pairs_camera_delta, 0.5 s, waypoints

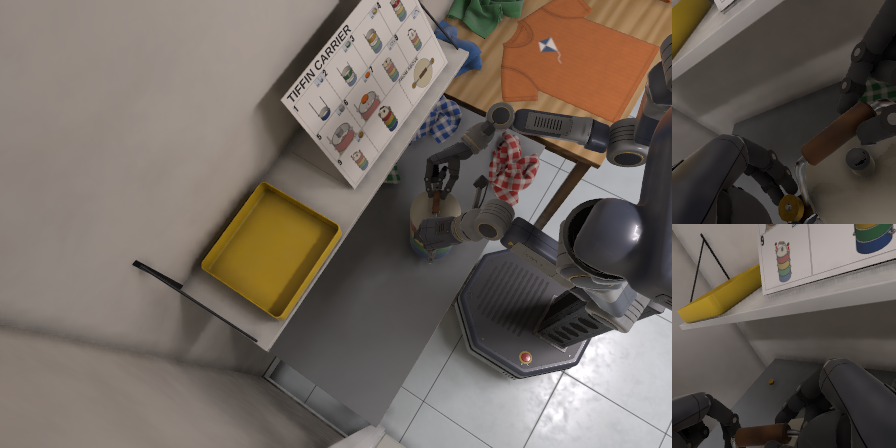R 254 -77 1261, -16 98 14, -96 -18 20, 5, tips 15 32 125, 15 61 126, 7 44 67, -10 42 59, -21 40 54. L 249 35 1267, 13 34 93, 98 10 -18, 22, tips 14 -28 124, 24 -66 126, 6 -64 125, -10 -43 56, -22 -42 50. Base. Camera 1484, -13 -34 -93

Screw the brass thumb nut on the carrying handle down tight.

R: position x=+0 y=+0 z=+0 rotation rx=+0.2 ry=+0.1 rz=+0.1 grip=-5 thumb thumb_x=+1 thumb_y=+7 thumb_z=-2 index index_x=+1 index_y=-5 index_z=-1 middle middle_x=+0 middle_y=+0 middle_z=+0 ring ring_x=+0 ring_y=+0 ring_z=+0 little little_x=+0 little_y=+0 little_z=+0 | L: position x=+0 y=+0 z=+0 rotation rx=-5.6 ry=-14.5 rz=-40.1 grip=+3 thumb thumb_x=+0 thumb_y=+2 thumb_z=+0 index index_x=+0 index_y=-2 index_z=+0 middle middle_x=+0 middle_y=-3 middle_z=+0 ring ring_x=+0 ring_y=+1 ring_z=+2 little little_x=+0 little_y=+1 little_z=+1 | base forward=+0 left=+0 turn_left=+0.0
